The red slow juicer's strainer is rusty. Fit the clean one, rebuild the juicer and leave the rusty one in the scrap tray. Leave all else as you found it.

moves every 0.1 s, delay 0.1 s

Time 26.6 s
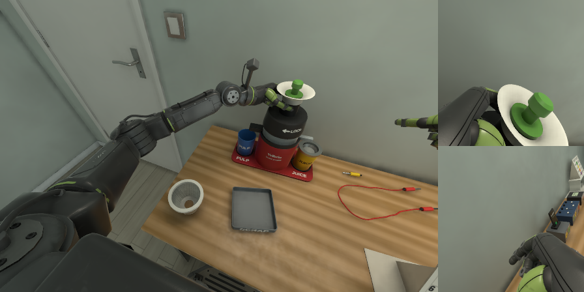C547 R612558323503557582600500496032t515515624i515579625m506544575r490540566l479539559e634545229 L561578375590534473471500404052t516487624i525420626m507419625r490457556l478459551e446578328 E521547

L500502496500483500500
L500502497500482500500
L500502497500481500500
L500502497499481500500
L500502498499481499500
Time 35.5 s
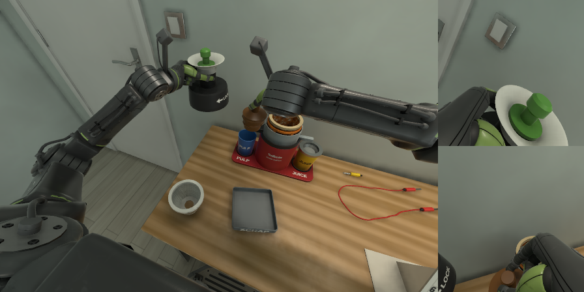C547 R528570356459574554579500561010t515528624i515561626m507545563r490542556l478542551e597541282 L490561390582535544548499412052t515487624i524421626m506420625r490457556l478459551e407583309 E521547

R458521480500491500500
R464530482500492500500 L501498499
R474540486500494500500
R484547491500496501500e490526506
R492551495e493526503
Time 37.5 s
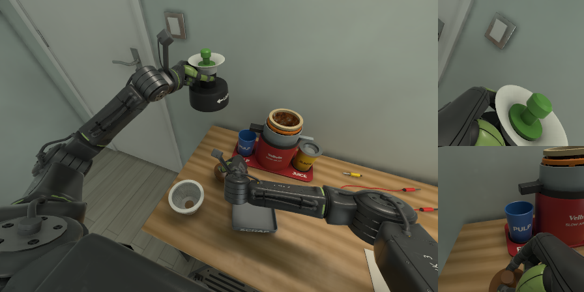C547 R507632347452574547570500572010t516528624i515561626m507545563r490542556l478542551e584586281 L490562390582535544548499412052t515487624i524421626m506420625r490457556l478459551e408583309 E521547

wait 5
Rt501511497i502490497r500501500
R501500498t500503499i500497499r500501500
Rt500499500i500501500r500499500
Rt500496500i499503500r500499500
R500500499t500495500i500506500m500500501
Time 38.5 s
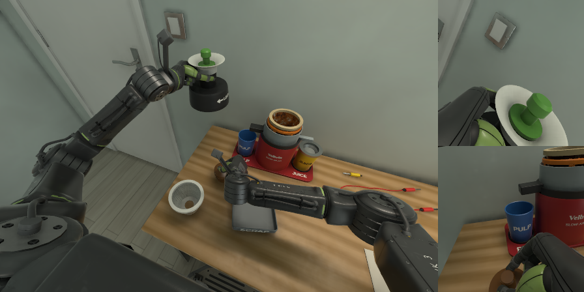C547 R507632347452574547570500572012t516527624i515563626m507545563r490542556l478542551e584586281 L490562390582535544548499412052t515487624i524421626m506420625r490457556l478459551e408583309 E521547

Rt499482499i500520499m500500502r500499502l500499501
Rt499482500i500522500m500499507r500499506l501498505
Rt499487500i500516500r500499505l500498504
Ri500506500m500500506l501498506
Rm500500505r500500502
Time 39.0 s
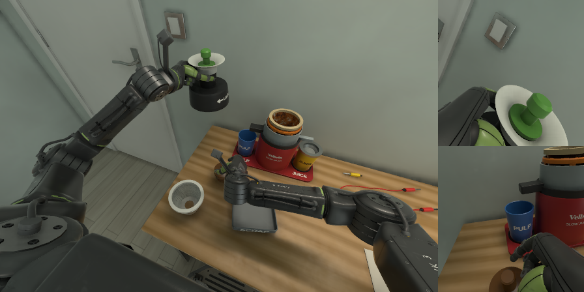C547 R507632347452574547570500572040t515509624i515585626m507544568r490540561l478540554e583586281 L490562390582535544548499412052t515487624i524421626m506420625r490457556l478459551e408583309 E521547

R501496498m500499504r500500502l501500504
R501487498r500500502l500500502
R501476499500500499500m500500502r500500502
R503464501498500497500r500500502l500500501e502478509
R505456502495501496500r500500502e501470512
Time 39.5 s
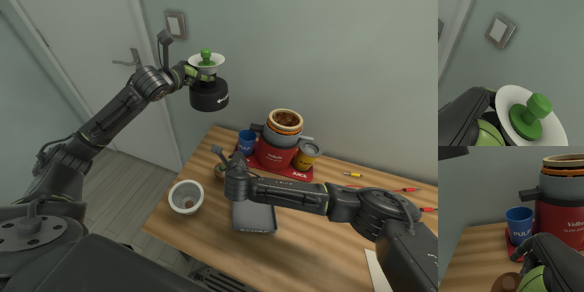C547 R507625347453575546570500572042t515508624i515586626m507543574r490540564l479539559e584584281 L490562390582535544548499412052t515487624i524421626m506420625r490457556l478459551e408583309 E521547

R509452504492501493500e499465513
R512451506490501490500e496462513
R514450507489502488500e493459512
R515451507489502488500e491460510
R520455510489501489500e493461507
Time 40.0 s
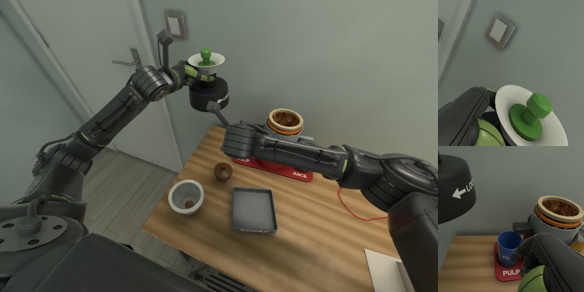C547 R513601350467588534571500570042t515508624i515586626m507544575r490540566l479539560e583566288 L490562390582535544548499412052t515487624i524421626m506420625r490457556l478459551e408583309 E521547

R527461513489501489500
R535469515490501490500
R540477518492501492500
R544488519494501494500
R545495519496501495500
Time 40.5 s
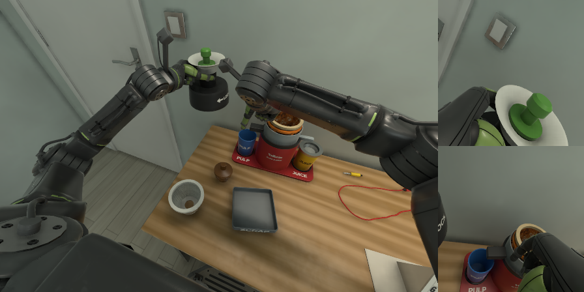C547 R531584358484597518572499569042t515508624i515586626m507544575r490540566l479539560e583549289 L490561390582535544548499412052t515487624i524421626m506420625r490457556l478459551e408583309 E521547

R546499520496501495500
R545500520496501496500
R543501518497501496500e506495497
R540501516498501496500 Lt505468493
R532499513498500497500
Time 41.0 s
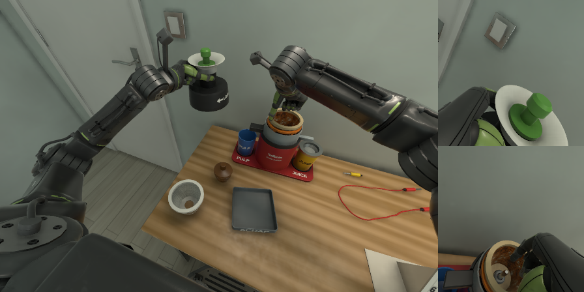C547 R555584369492599510573499568042t515508624i515586626m507544575r490540566l479539560e588547287 L490561390582535544548499412052t515487624i524421626m506420625r490457556l478459551e408583309 E521547

R522500509
R511499503500500499500
hold
hold
hold
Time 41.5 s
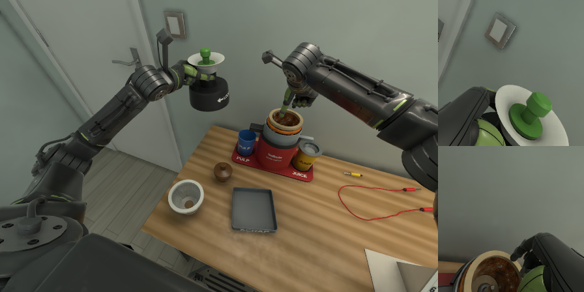C547 R563585373495599508573498568042t515508624i515586626m507544575r490540566l479539560e589546286 L490561390582535544548499412052t517488624i524421626m506420625r490457556l478459551e407583309 E521547

hold
Rt500494500i500508498m499501505r500500502 Lt502468493
Rt500480498i502523494m498514526r499501515l501499507
Rt500464490i504534488m497550540r496527543l499508531
Rt499465485i506532486m498572530r494567545l494543544
Rt499476485m499568509r498581525l488580522
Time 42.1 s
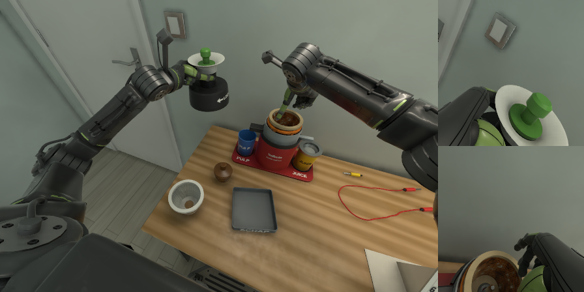C547 R563585373495599509573498568095t515482620i518613618m504571611r488549597l479540580e589546286 L490561390582535544548499412052t516487624i524421626m506420625r490457556l478459551e408583309 E521547

Rt500488489i502512492m500540495l489575496
Rm501519494r502532489l495546478
Rm500509496r501514493l501515485
R500502499t501504504i500495504m500498503r500499502l504499501
R500512500m500496504r500496504l502498502
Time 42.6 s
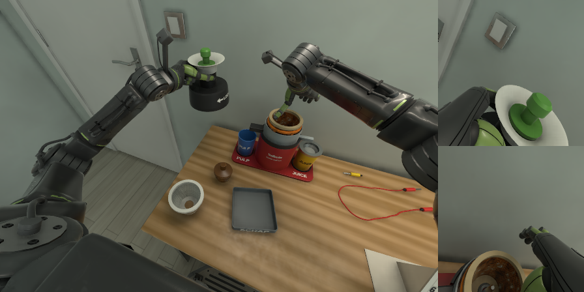C547 R563585373495599509573498568096t515464606i521629607m504628609r487628607l468623586e589546286 L490561390582535544548499412052t516487624i524421626m506420625r490457556l478459551e408583309 E521547

R499521500t500504504m500495504r500495504
R500524499t500505504i500495504m500496504r500497502l501499502
R500520499r500498502l501499501
R501511499l501499502
Rt499500500i501500500m500499500l501498502
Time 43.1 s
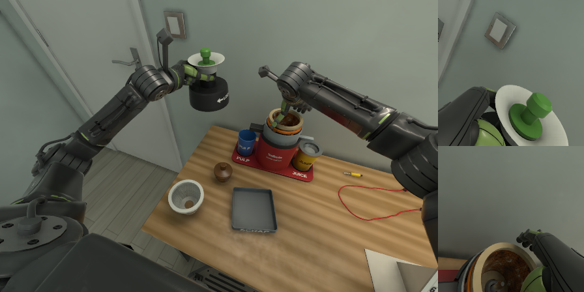C547 R562595373495599509573498568096t515471613i521621614m504622616r487622612l471620590e589552287 L490561390582535544548499412052t516487624i524421626m506420625r490457556l478459551e408583309 E521547

Rt500502501i500498501m500498500
Rt500501500i501500500m500499500
Rt500502501i500498501m500499501
Rt500499500i500501500m500501500
R501498498t501499500
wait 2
Rt500501500i500498501m500499501r500498501
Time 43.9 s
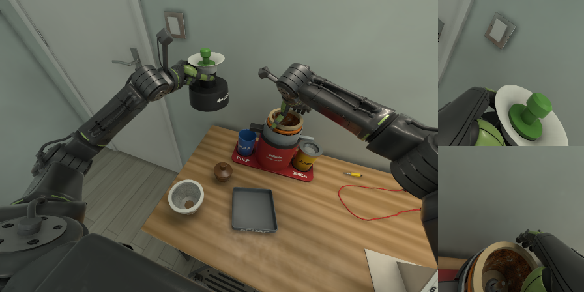C547 R562595373495599509573498568096t515473614i521621615m504621616r487622612l472618591e589552287 L490561390582535544548499412052t516487624i524421626m506420625r490457556l478459551e408583309 E521547

Rt500505503i500494504m500495504r500494504l500497503
Rt500505503
Ri500495504m500494504r500495503l500497503 Lt502468493
Rt500502501i500495503m500494503r500495503l500496504
Ri500494503m500494503r500495503l500495504
Rt500502501i500498501m500495503r500496503l500495504
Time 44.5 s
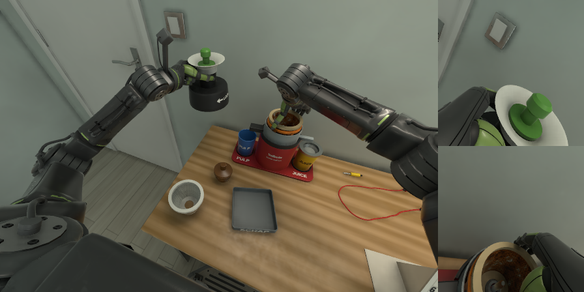C547 R562595373495599509573498568096t515478618i521614620m504613621r487614617l472613596e589552287 L490561390582535544548499412052t515487624i524421626m506420625r490457556l478459551e408583309 E521547

Rm500495503r500496503l500493505
Rt500498499m500495502r500495503l500492505
Rt500502501i500496501m500499500r500495502l500496503
Rt500510504i500492503m500498500
Rt500518506i500490504m500495501
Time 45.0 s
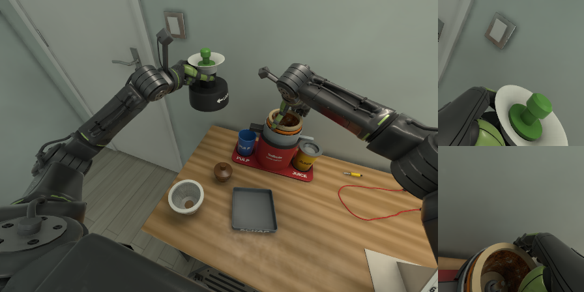C547 R562595373495599509573498568096t515478618i521612621m504610624r487607622l472602603e589552287 L490561390582535544548499412052t515487624i524421626m506420625r490457556l478459551e407583309 E521547

Rt500518505i499490504m500493501
Rt499515503i499487504m500492501r500496501
Rt499513502m501490501
Rt498511502i499485504r501495501
Rt497511502i499485505
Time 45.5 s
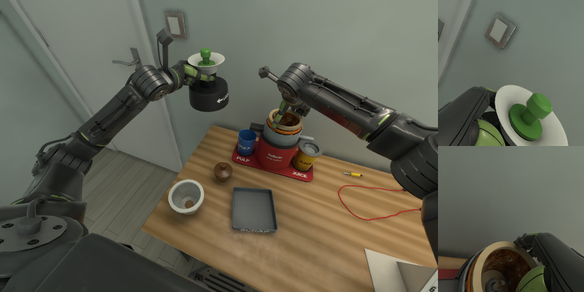C547 R562595373494599508573498568096t517484621i521614620m504611623r487607621l472603603e589552287 L490561390582535544548499412052t515487624i524421626m506420625r490457556l478459551e408583309 E521547

hold
R501495498
R501487498t495511502r501495501
R501475499
R500464498e495479502
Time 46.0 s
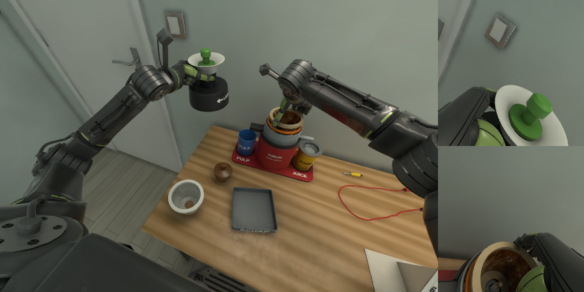C547 R563592373495599509573498568096t516484621i522613620m504611623r487607621l472603603e589551286 L490561390582535544548499412052t515487624i524421626m506420625r490457556l478459551e408583309 E521547

R498457494
R495457487500499500500
R489470475500498500500
R483486462500497500500t496510502r501494502
R480497453499496500500e519500490
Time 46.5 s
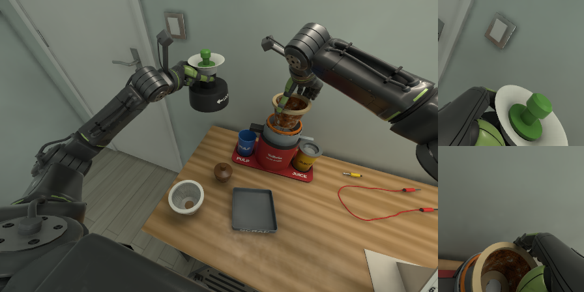C547 R559575366495599509572498569096t515483621i522613620m504611623r487607621l472603603e590542285 L490562390583535544548499412052t515487624i524421626m506420625r490457556l478459551e407583308 E521547

R478502451499496500500e516500491
R477503451499496500500e514498491
R477504451499495500500e509488492
R477507451499495500500e507480491
R478511451499496500500t496509502m501489502r502495501e503476492
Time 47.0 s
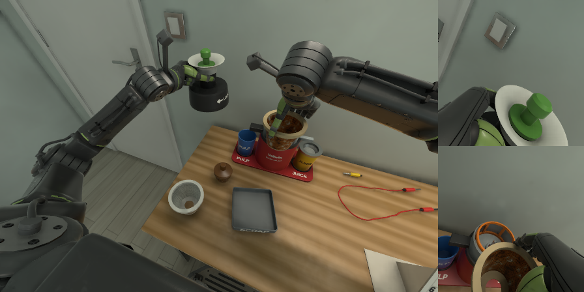C547 R547576341494600508566498575096t515483620i522612621m504611623r487606622l472603603e599540280 L490562390583535544548499412052t515487624i524421626m506420625r490457556l478459551e407583309 E521547

R479517453499496500500e498482496
R480524457499496500500e496487499
R483533463499497500500e494499504
R487540470499498500500e494512508
R491546479t498510502i498487504m501491502r501495501e493524511
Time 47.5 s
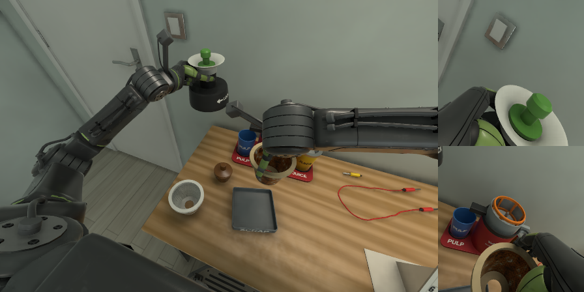C547 R536589319495600507561498579096t514482620i522612621m504610624r488606622l472603603e598532279 L490562390582535544548499412052t515487624i524421626m506420625r490457556l478459551e408583309 E521547

R494550486e493529511
R496550491e492530510
R498549493e495531507
R498541494e496531505
R499531494e498528502 Lt504468493m499517495e500500500
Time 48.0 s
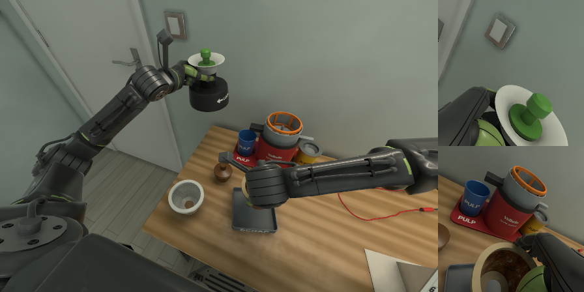C547 R534616313494600506561499580096t515482620i522612621m504610624r488606622l472603603e595546284 L490561390582535544548499412052t515487624i524421626m506420625r490457556l478459551e408582309 E521547

R500516497
R500507498
hold
Rt499510502i497486504m501490501r501494502
hold
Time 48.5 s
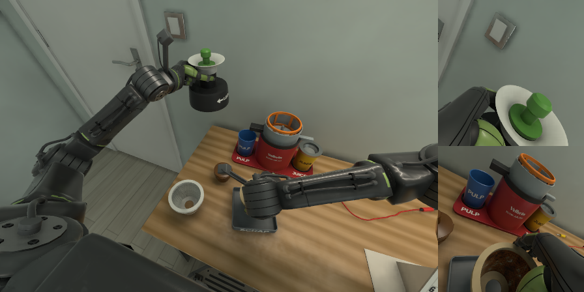C547 R533623312494600506561499579096t515482620i522612621m504610624r488606622l472603603e594554284 L490561390582535544548499412052t516488624i524421626m506420625r490457556l478459551e408583309 E521547

R502504498501499501500
R503514497502499502500t497510502r501496501
R503519497502500502500
R502517498
R501512499501500501500
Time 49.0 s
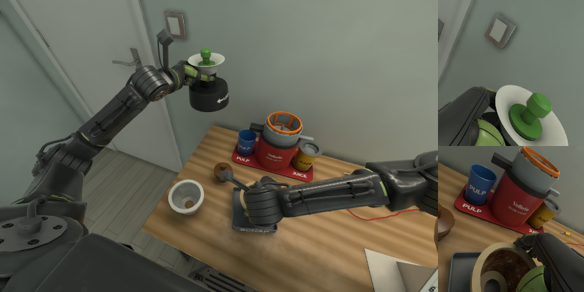C547 R534629312492599508560498580096t517482620i521612621m504609624r488606622l472603603e595558284 L490562390582535544548499412052t516488624i524421626m506420625r490457556l478459551e408583309 E521547

R500510498
R501506498
Re499498501
Rt495510502i499486504
hold
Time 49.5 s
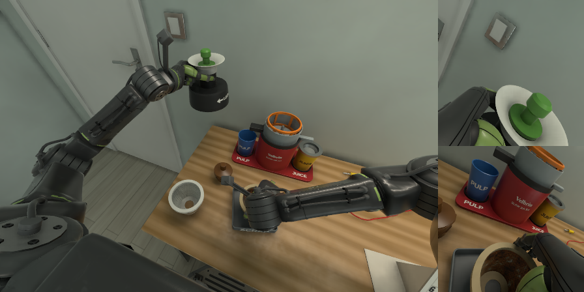C547 R534633312492599509560498580096t517482620i521612621m504609624r488606622l472603603e595561283 L490561390582535544548499412052t516488624i524421626m506420625r490457556l478459551e408583309 E521547

Rt498510502i499487504
Rt498505501i499494502m500496501r501498501
Rt500499500i499500500m500501500r500501500
Rt500497499i499502499m500502499r500502499l500502498
Rt497496497i499504497m500504497r500503498l500505497
Rt500492494i499508494m500513490r500516489l499514489 Lt502468493
Rt500490493i500511492r500514490l500512490
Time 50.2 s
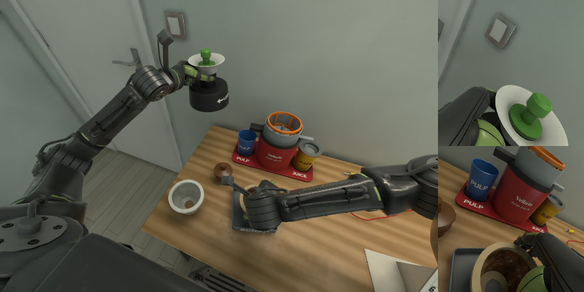C547 R534633312492599508560498580096t516478618i521615619m504613622r488609621l472607600e595561284 L490562390582535544548499412052t516488624i524421626m506420625r490457556l478459551e408583309 E521547

Rt498494496i500506495m500508494r500511493
Rt499498499i500502499r500504497l500506495
R500491499t499501500r500502499l499503497
R500480499l499504496
R495472500500497500500
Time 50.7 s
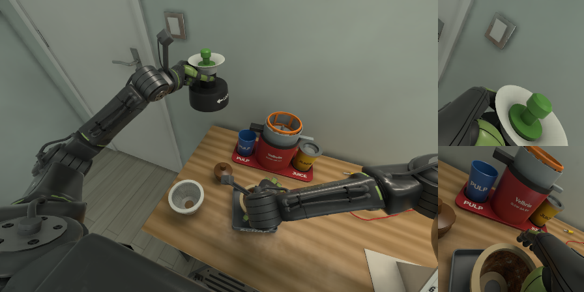C547 R534631312492599509560498580096t515471613i521623614m504623614r488623611l472617592e595560283 L490562390582535544548499412052t515487624i524421626m506420625r490457556l478459551e408583309 E521547

R486471500500493500500
R477478500500488500500e489482507
R471490500500484500500
R467498501500482499500
R467500502500481500500
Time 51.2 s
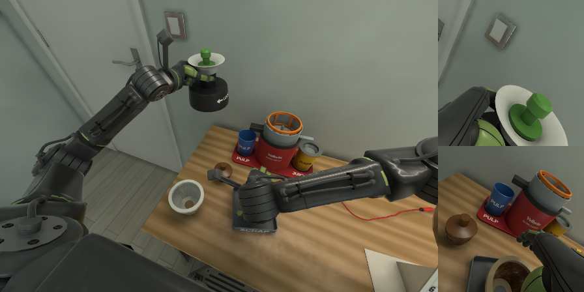C547 R523621312491599507543498590096t515471613i521622614m504623614r488623611l471619590e591552286 L490562390582535544548499412052t515487624i524421626m506420625r490457556l478459551e408583309 E521547

R467500502500482500500
R467500501500482500500e483497507
R467499501500482500500e482497507
R467499501500482500500e483499506
R467500501500482500500e484506505
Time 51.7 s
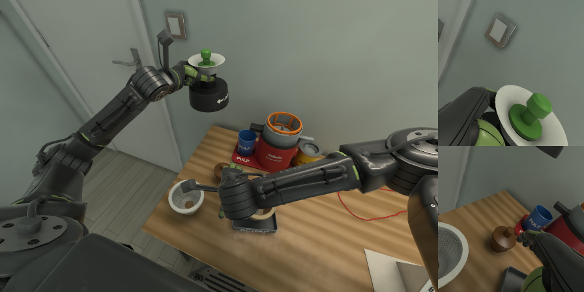C547 R505622313490599503510498599096t515471613i521622614m504623614r488623611l471619590e582552290 L490562390582535544548499412052t515487624i524421626m506420625r490457556l478459551e408583309 E521547

R467500501500482500500e488520503
R467499501500482501500e491528501
R467499501501482501500e489529500
R468500501501482500500e486528500
R468500500500482500500e485528499
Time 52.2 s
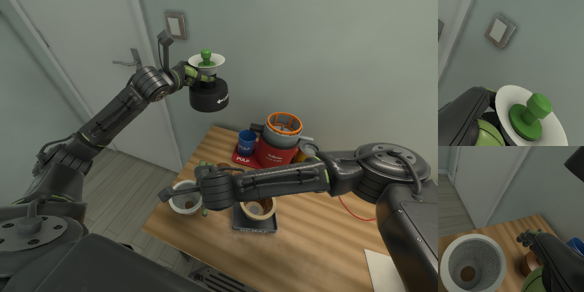C547 R488622314490599499479498598096t515471613i521622614m504623614r488623611l471619590e575562291 L490562390582535544548499412052t515487624i524421626m506420625r490457556l478459551e408583309 E521547

R473500500500485500500e486525498
R480499500501489500500e488519498
R489499500501494500500e493514498
hold
R500499499500500501500
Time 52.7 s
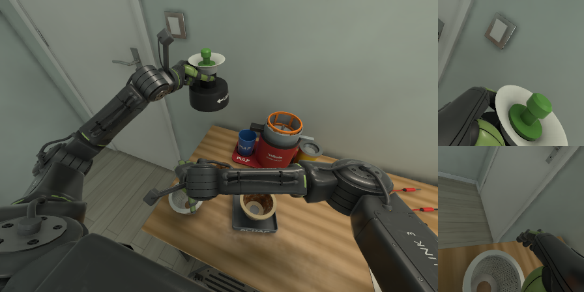C547 R476622315491600497457498590096t515471613i521622614m504623614r488623611l471619590e568572290 L490561390582535544548499412052t515487624i524421626m506420625r490457556l478459551e408583309 E521547

hold
Rt500499500i500498501m500499501r500499501
R500504499i500497501m500499500l500499501e498507498
R498511499t500505503i500495503m500498501e496518495
R497517499t500501500i500499501m500499500e494526492
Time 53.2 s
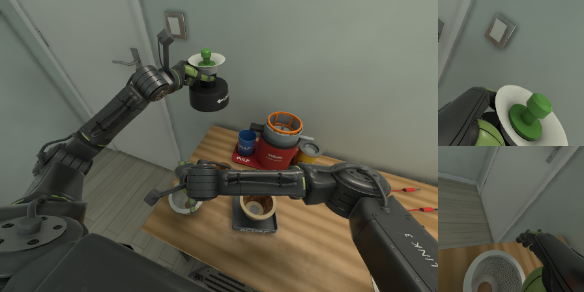C547 R475623315490599497457498590096t515471613i521621615m504623615r488622612l471619590e568574290 L490561390583535544548499412052t515487624i524421626m506420625r490457556l478459551e408583309 E521547

R498520499t500506503i500497502m500498501e495530489
R499519499t500499499i500502499m500501500e496526489
R500517499m500500501e497520491
R500511498t500498499e498513494
R501504498
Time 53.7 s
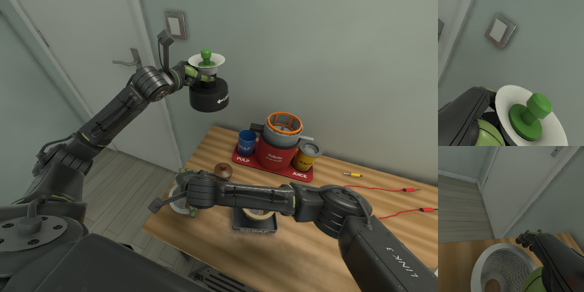C547 R474634315490599497457498590096t515473614i521620615m504622616r488622612l471618591e567588285 L490562390582535544548499412052t515487624i524421626m506420625r490457556l478459551e408583309 E521547

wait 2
Rt500501500i500498501m500498501r500498501
Rt500505503i500494504m500495504r500495504l501497503
Rm500495504r500495504
Rt500504503i500495503m500495503r500495503l501497503
Ri500495503m500494503r500494504l500496504
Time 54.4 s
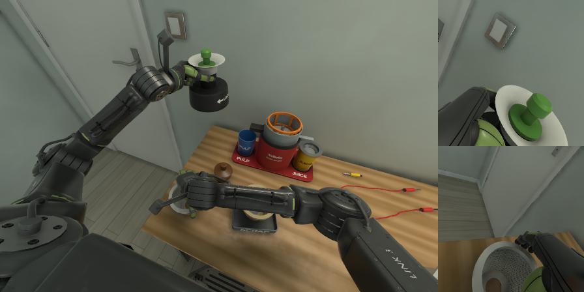C547 R474634315490599497457498590096t515477616i521616618m504618619r488618615l472616593e567589284 L490562390582535544548499412052t515487624i524421626m506420625r490457556l478459551e408583309 E521547

Ri500495503m500494503r500494503l500495504
Rt500501501i500501500m500495503r500495503l500495504
Rt500498499m500495503r500494503l500495503
Rt500500499i500498501m500501500r500495503l500493505
Rt500508503i500493503m500499500
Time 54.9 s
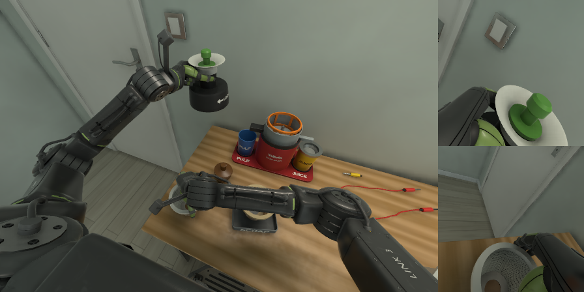C547 R474634315490599497457498590096t515478618i521614620m504611623r488610620l472610598e567589284 L490562390582535544548499412052t515487624i524421626m506420625r490457556l478459551e408583309 E521547

Rt500517505i500489504m500498499
Rt500519506i500489503m500494500
Ri500488504m500494501r500496501
Rt499513503i499486504m500492501r500494501
hold
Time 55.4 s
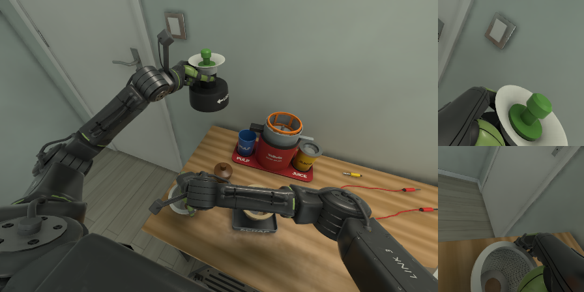C547 R474634315490599497457498590096t516483620i521612620m504612622r488608621l472604602e567589284 L490562390582535544548499412052t515487624i524421626m506420625r490457556l478459551e408583309 E521547

Rt498512503m501492502
hold
Rt496512503
R500492499
R500481499
R501470499
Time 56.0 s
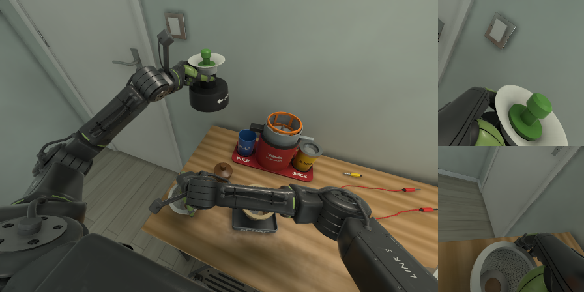C547 R474633315490599497457499590096t516482620i521612621m504611623r487607621l472604602e567589284 L490562390582535544548499412052t515487624i524421626m506420625r490457556l478459551e408583309 E521547

R502463499t496512502
R505459500500501500500e501476510
R510457502500503500500e506464513
R518458505500506500500e512455512
R525460508500509500500t496510502i500486505r501496501e517448509
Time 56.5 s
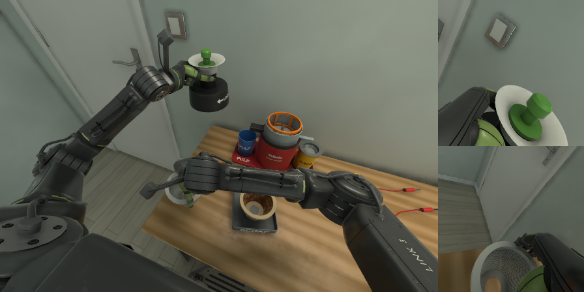C547 R476614316490599497459498591096t516483620i521612620m504612623r487607621l472604602e568577289 L490561390582535544548499412052t515487624i524421626m506420625r490457556l478459551e408583309 E521547

R530463510500512500500e520443505
R536466511500514500500e524453499
R539466512500514500500e524468495 Le500501500
R539466513500514500500t497509501m501491501r501495501e523479493
R539469514499515500500e521482492
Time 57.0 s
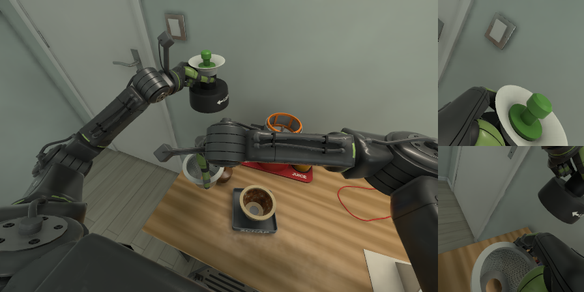C547 R493595322489599500480498598096t515482620i522612621m504612623r488607621l472604602e580553290 L490562390583535544548500412052t515487624i524421626m506420625r490457556l478459551e408583309 E521547

R540469516500515500500e518483492
R541474518500516499500t498509502i498486504r500495502e516485492
R541476520500516500500
R541480523500516500500
R542483526500517500500
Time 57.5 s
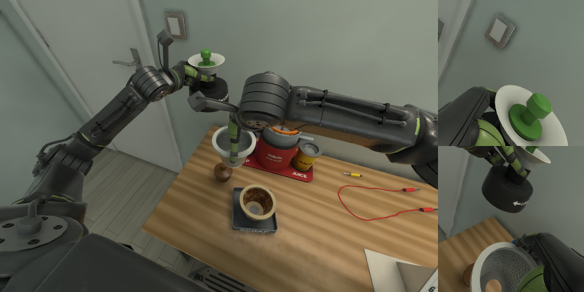C547 R514580332489599502508499600096t515482619i521611621m504610623r488606622l472604602e591544285 L490562390582535544548499412052t515487624i524421626m506420625r490457556l478459551e408583309 E521547

R542488528500518500500
R541491529500517500500
R540494530500517499500
R539496532500517499500e498494500
R538498533500517500500
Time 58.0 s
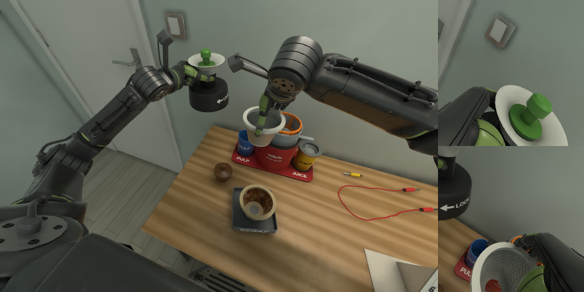C547 R536575349490599504539500592096t515481619i521611621m504610623r488606622l472604602e595542283 L490562390582535544548499412052t515487624i524421626m506420625r490457556l478459551e408583309 E521547

R539499533501517500500t499510503i499488504r501495501
R538499532501517500500
R537499531501516500500
R531499525500514499500
R523499518500510499500
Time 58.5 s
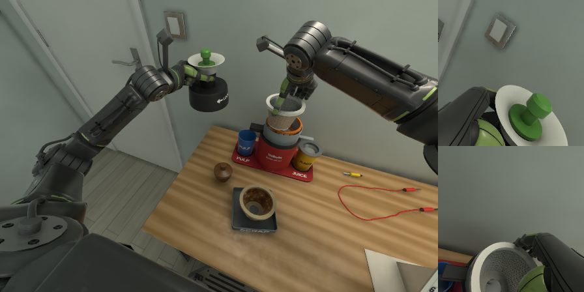C547 R556574367492599507566500575096t516481620i521611621m504610623r488606622l472604602e591541285 L490561390582535544548499412052t515487624i524421626m506420625r490457556l478459551e408583309 E521547

R513499510501506500500
R505499503
hold
hold
hold
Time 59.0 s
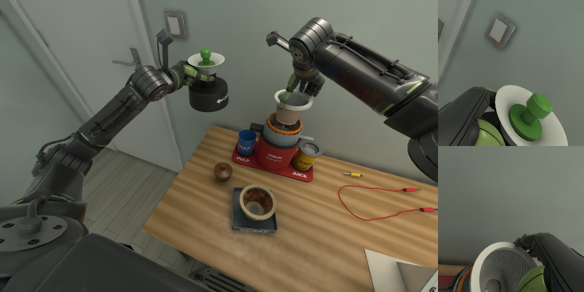C547 R563575373493599508573500568096t516481620i521611621m504610623r488606622l472604602e587541286 L490561390582535544548499412052t515487624i524421626m506420625r490457556l478459551e408583308 E521547

hold
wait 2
R500511499
R501523499501500501500e503511501
R501531498e505515500
R502532498501500501500e506517498
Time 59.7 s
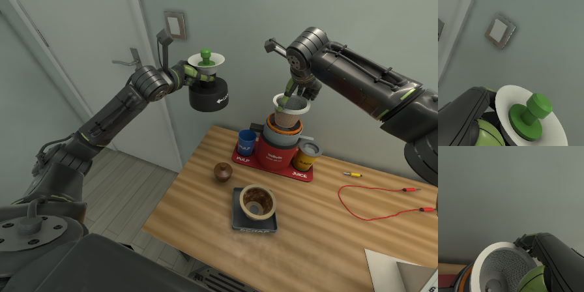C547 R563580373492599508573500568096t516481620i521611621m504610623r488606622l472604602e588544287 L490562390582535544548499412052t515487624i524421626m506420625r490457556l478459551e408583309 E521547

R501529498
R500521498
R500513499
R500510499
R501504498
